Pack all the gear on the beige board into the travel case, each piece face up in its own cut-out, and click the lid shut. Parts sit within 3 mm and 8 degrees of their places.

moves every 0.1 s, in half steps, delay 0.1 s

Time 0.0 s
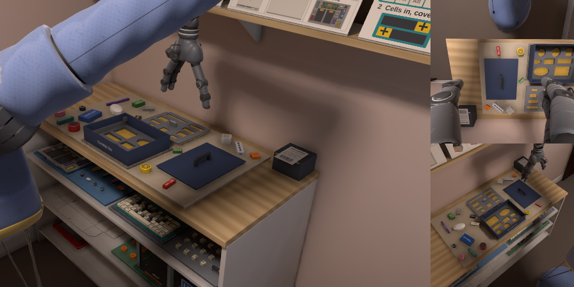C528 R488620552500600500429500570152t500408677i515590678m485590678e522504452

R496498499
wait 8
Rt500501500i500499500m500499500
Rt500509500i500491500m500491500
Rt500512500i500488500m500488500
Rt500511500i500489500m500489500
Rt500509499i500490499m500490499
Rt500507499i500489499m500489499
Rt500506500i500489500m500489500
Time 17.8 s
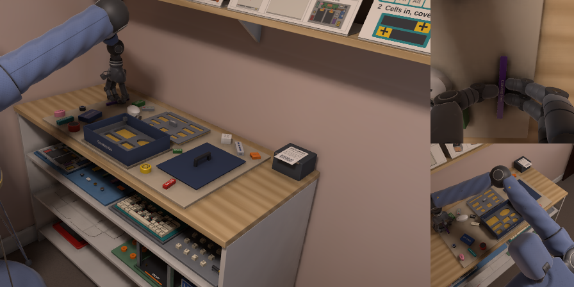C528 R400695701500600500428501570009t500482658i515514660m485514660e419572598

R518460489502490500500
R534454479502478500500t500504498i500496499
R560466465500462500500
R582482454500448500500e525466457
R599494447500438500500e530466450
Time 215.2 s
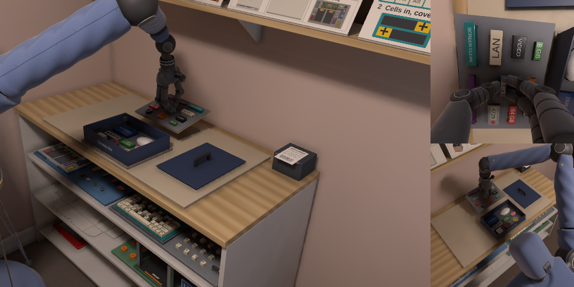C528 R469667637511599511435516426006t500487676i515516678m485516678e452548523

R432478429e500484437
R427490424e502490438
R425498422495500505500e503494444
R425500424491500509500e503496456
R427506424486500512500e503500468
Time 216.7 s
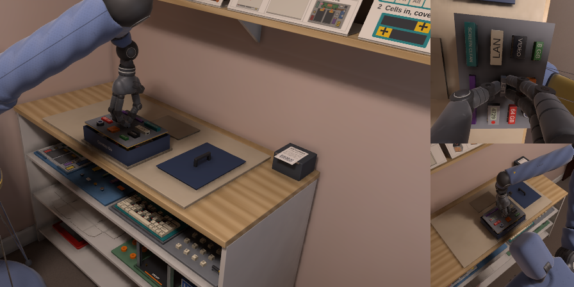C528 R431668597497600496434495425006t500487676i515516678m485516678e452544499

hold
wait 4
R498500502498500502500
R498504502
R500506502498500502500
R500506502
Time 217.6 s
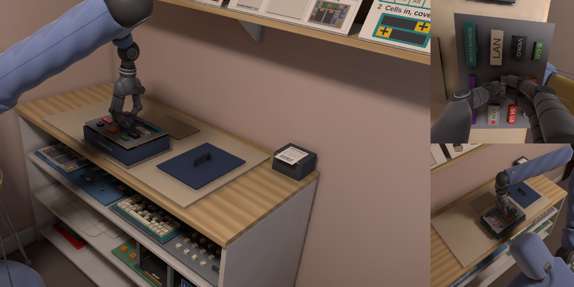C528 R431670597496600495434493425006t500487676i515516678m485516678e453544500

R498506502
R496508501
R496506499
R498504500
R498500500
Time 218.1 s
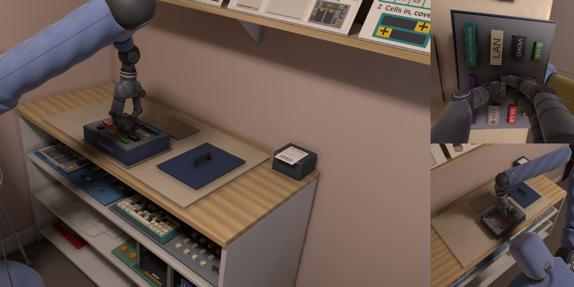C528 R431672597495600495434493425006t500487676i515516678m485516678e454546501

hold
R498496502
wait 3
R498498500
R498500500e500500502
R496504499
R496506501
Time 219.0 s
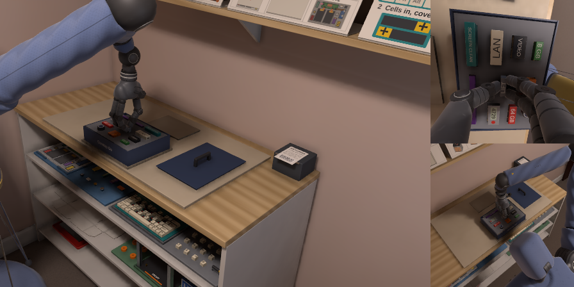C528 R432674597495600495434493425006t500487676i515516678m485516678e454546502

R498508500
R498508500
R496508499
R496506501
R498506502500498500500t500520490i500482492m500483493
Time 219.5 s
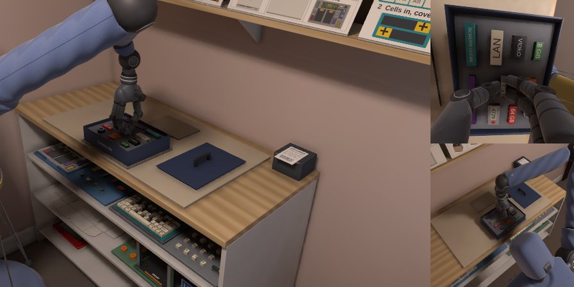C528 R431677597495600495434493425006t500487676i515516678m485516678e455548503

R498506500
R498504500
hold
R498498502
hold
hold
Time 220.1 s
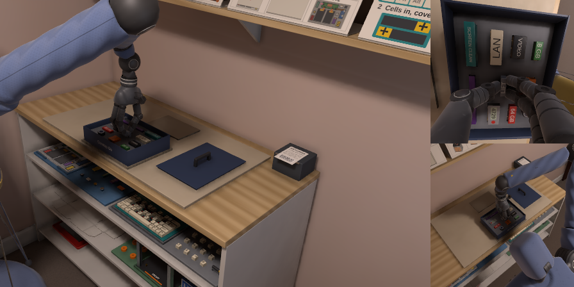C528 R432679597495600495435493425006t500487676i515516678m485515678e456549503

R498496500
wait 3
R498498502t500512495i500489496m500490496
Rt500502499i500498499m500498499
Rt500499500i500501500m500501500
Rt500497500i500502500m500502500
Rt500497500i500503500m500503500
Rt500497500i500503500m500503500
R496498499
Rt500496500i500500499m500500499
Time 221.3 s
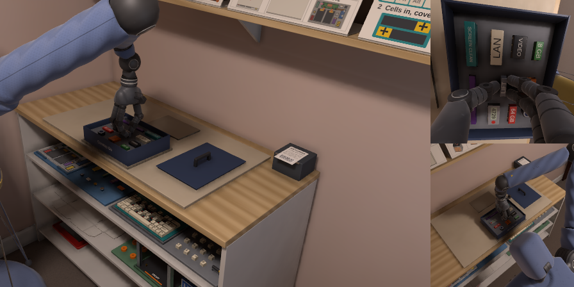C528 R432679597495600495435493425014t500483677i515519678m485519678e456549503

Ri500499500m500499500
hold
hold
R498490500t500492500i500506500m500506500
R500482500t500487500i500510500m500510500
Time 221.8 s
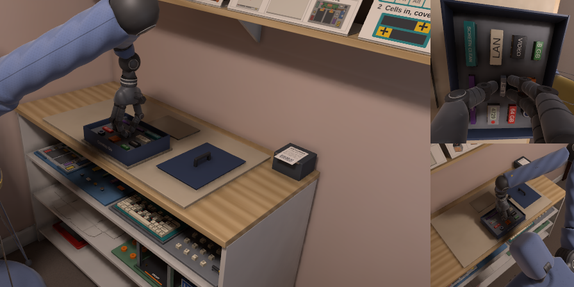C528 R431679597495600495435493425017t500479677i515519678m485519678e456549503

R509474497500494500500t500490500
R522470491500484500500t500495500
R550476479500468500500
R573484471500454500500t500501500e495490465
R593488464500442500500e494488461
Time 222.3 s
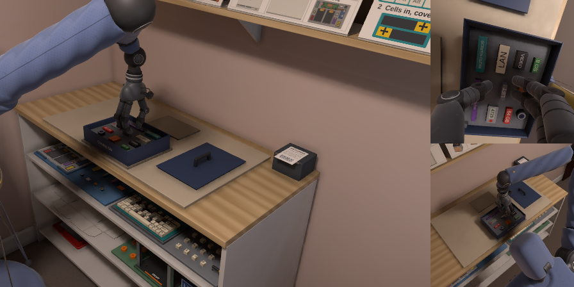C528 R437673595496600494444493417038t500468677i515529678m485529678e454547499

R603488459500436498500e494490461
R608490456500432498500e494494459
R610490456500428498500e496496463
R612494457500428498500e497500467
R612500457502430498500e498500471
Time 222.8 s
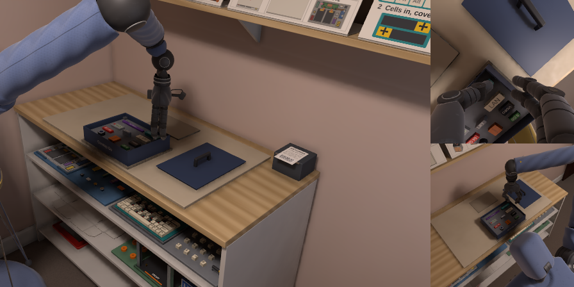C528 R467671583499600494506494400037t500469677i515529678m485529678e452544488

R614510455502430498500
R612514455500430498500
R603516459501434496500e522538475
R588516465501444496500e536566463
R565518472500460498500e538572465
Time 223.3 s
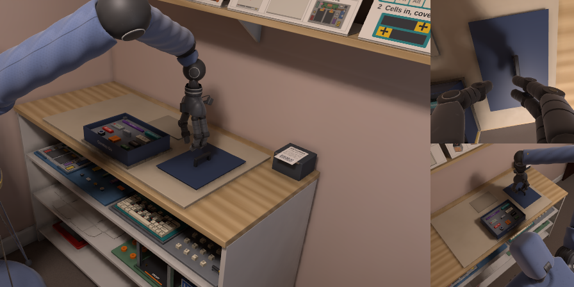C528 R496674571502600496563495422037t500469677i515529678m485529678e454547481

R539516484500474498500e530560478
R515508494500488498500e518536491
hold
R498496502
hold
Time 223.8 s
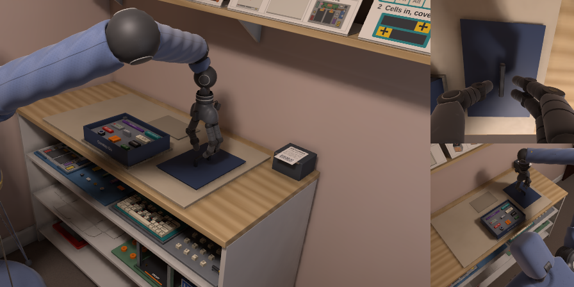C528 R504678568503600496574495433037t500469677i515529678m485529678e459558475

hold
R498498500
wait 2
R498500502500498500500t500504500i500496500m500497500
R498504502t500505500i500495500m500495500
R498510502500498498500t500505500i500495500
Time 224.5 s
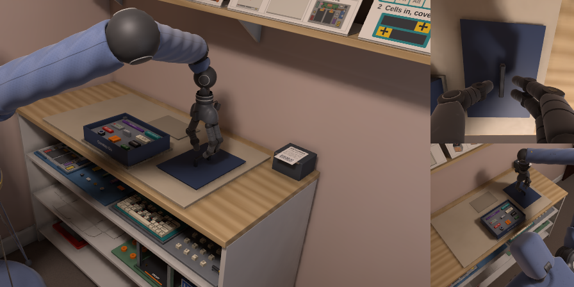C528 R504678568503600496575495434034t500471677i515528678m485528678e459558475

R498516500t500505500i500495500m500495500
R498518500t500505500i500495500m500495500
R500516500t500505500i500495500m500495500
R498512502t500505500i500495500m500495500
R498506500t500505500i500495500m500495500
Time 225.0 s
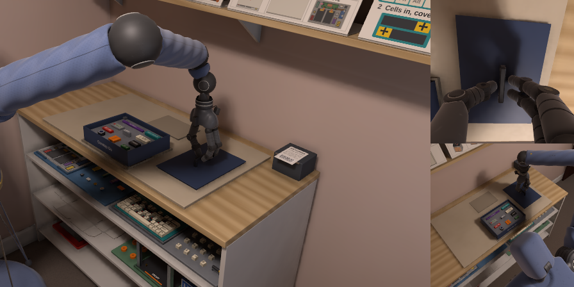C528 R505683568504600496575495434019t500479677i515520678m485521678e461561476

Rt500505500i500495500m500495500
R498498500t500505500i500495500m500495500
Rt500500499i500495500m500495500
Rt500499500i500495500m500495500
Rt500505498i500497499m500497499
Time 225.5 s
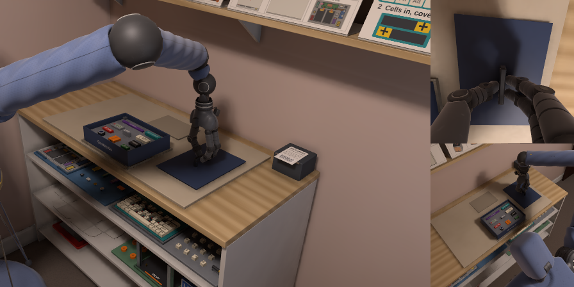C528 R505684568504600497575495434010t500482677i515515679m485515678e461561476

Rt500515495i500492496m500492496
Rt500523490i500486493m500487493
Rt500523489i500484492m500485493
R496494499m500484493
R496482499
R498466502t500521490
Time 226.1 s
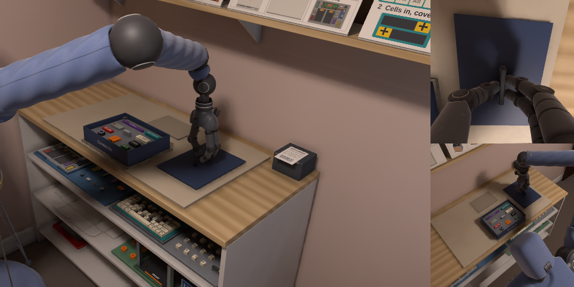C528 R505684568504600496575495434006t500485676i515514678m485514678e461561476

R498444502
R493430503500502500500
R481424507500510500500
R463430515500520500500e485470508
R440450523498534500500
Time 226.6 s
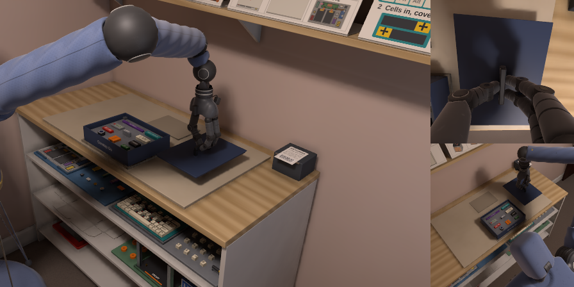C528 R503671569504600497573495432006t500485676i515514678m485514678e458556474

R420468530498546500500
R408486534500556500500
R401494535500560502500
R397498537500560502500e504502525
R395498538500562502500e504498529
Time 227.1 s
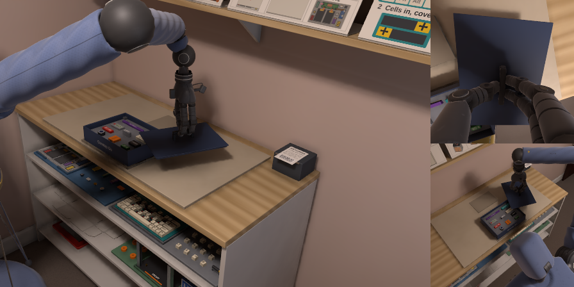C528 R483664576503600495538495408006t500485676i515514678m485514678e456552477

R395496538500562502500e495484534
R397496539500560502500e488474537
R395496538500562502500e492482537
R397496539500562500500e501496533
R399498537502562502500e505506533
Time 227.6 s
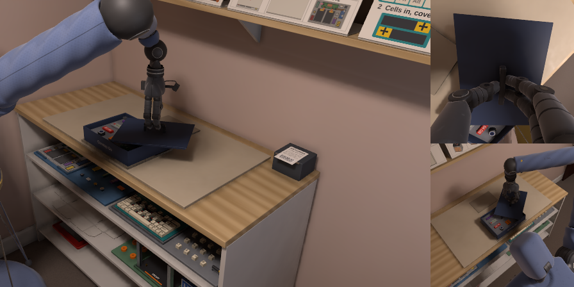C528 R457664587500600494483494402006t500485676i515514678m485514678e454547486

R401498535502558502500
R414500531500552502500
R429502527500542502500
R453504517502526502500
R472502510502514502500
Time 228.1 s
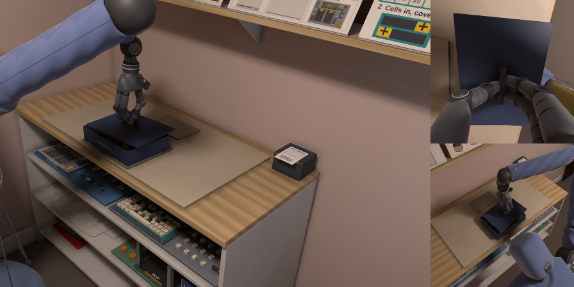C528 R434665595498600495439495421006t500485676i515514678m485514678e455548496

hold
hold
R498496500500500500500
hold
hold
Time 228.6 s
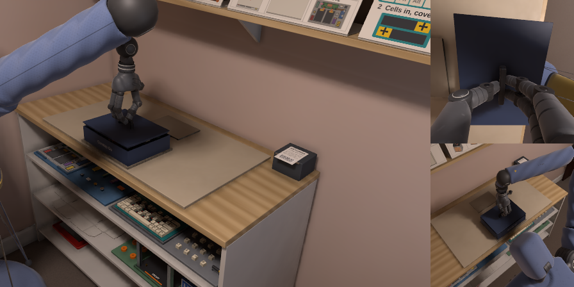C528 R431665597497600496434495425006t500485676i515514678m485514678e456549497

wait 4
R498498502
R498500502
R498504502502500500500
R498506500
R498508500
R496508501
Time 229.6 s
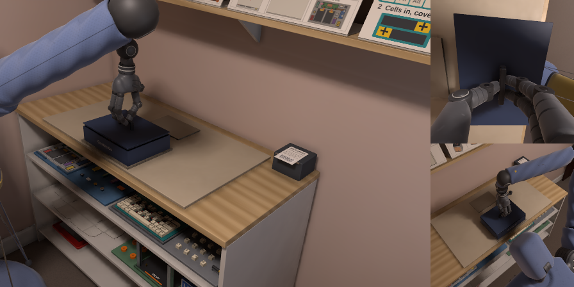C528 R431667597496600497434495425006t500485676i515514678m485514678e456550497

R496506501e502502502
hold
R498498500
R498498500
hold
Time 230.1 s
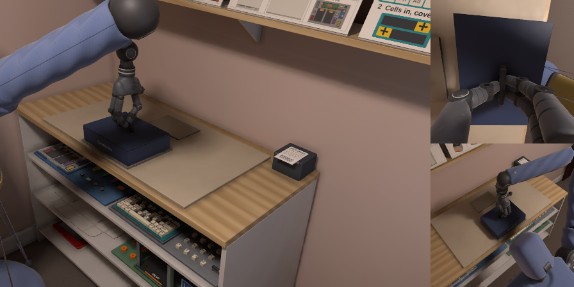C528 R431669597496600497434495425006t500485676i515514678m485514678e457550497

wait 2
R498500500
R498502500
R496506499
R496512499
R498514500
R498514500
hold
R496514499
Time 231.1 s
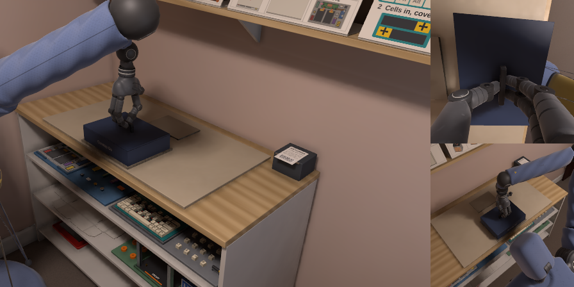C528 R431669597497600497434496425006t500486676i515514677m485514677e457551498

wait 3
R496510499
R496506499
R496502499
R496498499
R496496499
R496494499
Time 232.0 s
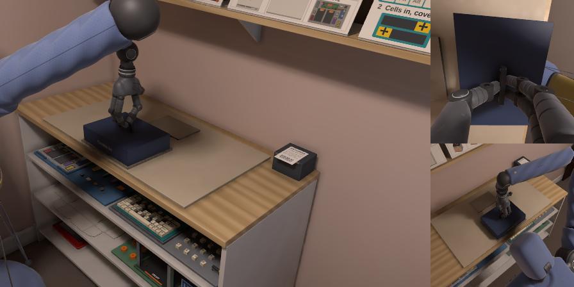C528 R431669597496600497434495425006t500486676i515514677m485514677e457551498

hold
R496494499
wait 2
Rt500511495i500492497m500492497
Rt500501500i500499500m500499500
Rt500499500i500501500m500501500
Rt500498500i500503500m500503500
Rt500497499i500504499m500504499
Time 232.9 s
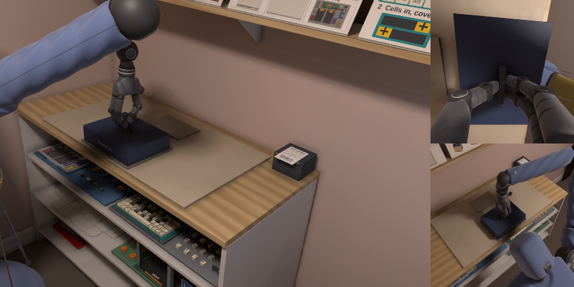C528 R431669597496600497434495425010t500483677i515515678m485515678e457551497

Ri500504500m500504500
Rt500498499i500502500
Rt500498500i500502500
Ri500501500m500501500
Ri500502501
Rt500499501m500501501
hold
Rm500501500
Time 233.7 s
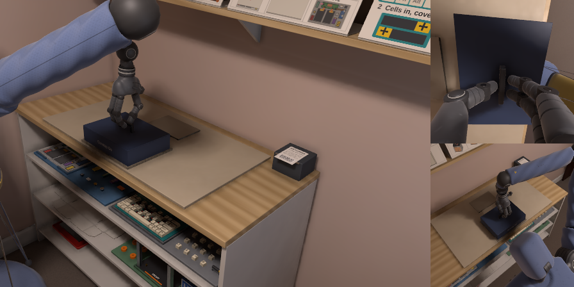C528 R431669597496600497434495425019t500478677i515521678m485520678e457551497

R498494502t500491500i500508500m500509500
R498488502t500483500i500517500m500517500
R496472499t500481500i500519500m500519500
R493454495
R486438488e480470473
R477430476e471458465
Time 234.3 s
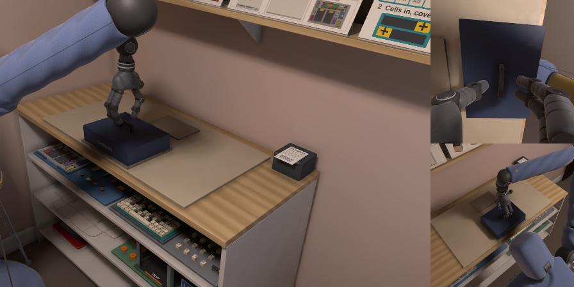C528 R430662596496600497434496425058t500459677i515539678m485539678e455548496

R470426469e464450458
R465424464e467456452
R462428460e461454449
R460434455e462458448
R462448458e471472453
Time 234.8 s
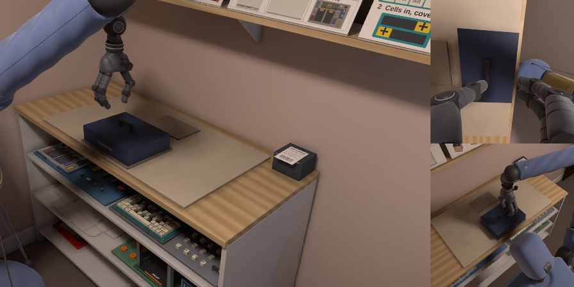C528 R422643587497600498434496425060t500458677i515541678m485540678e446536484

R463464462
R474480472
R486490488
R494496499
hold
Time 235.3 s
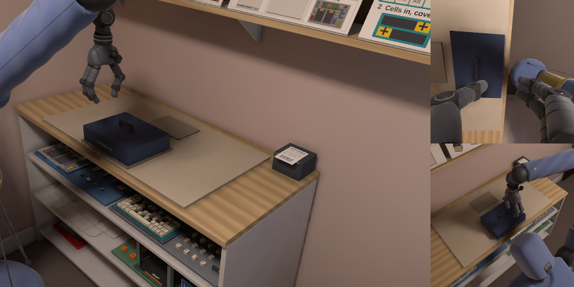C528 R416637580497600497434496425060t500458677i515541678m485540678e441531475

hold
hold
hold
hold
hold
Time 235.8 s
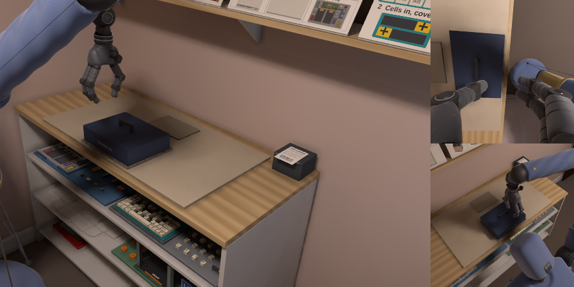C528 R416637580496600497434495425060t500458677i515541678m485540678e441531476

hold
hold
hold
hold
hold
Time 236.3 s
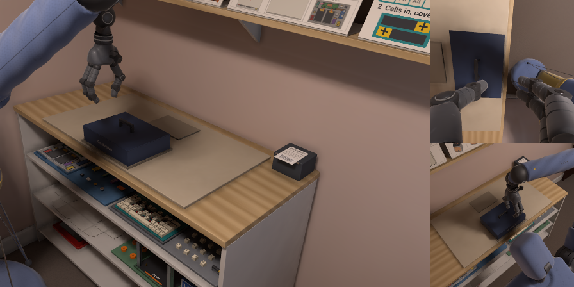C528 R416637580496600497434495425060t500458677i515541678m485540678e441531476

done
